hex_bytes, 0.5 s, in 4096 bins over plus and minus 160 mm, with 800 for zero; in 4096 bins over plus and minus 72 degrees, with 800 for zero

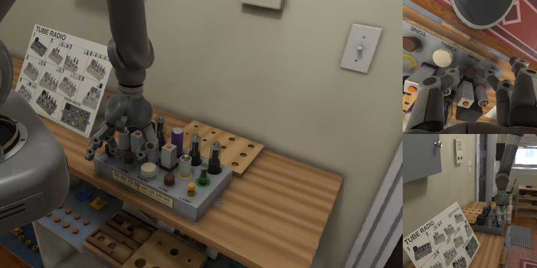R -154 521 726, -6 100 0, -99 -6 11, 21, tips 0 -23 175, 30 94 177, 0 21 177, -30 94 176. Base. Camera 610, 4 52 85, 100 -7 0

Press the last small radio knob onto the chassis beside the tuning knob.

8037F8868800800800F64800800800800800800800800800800800800800800800
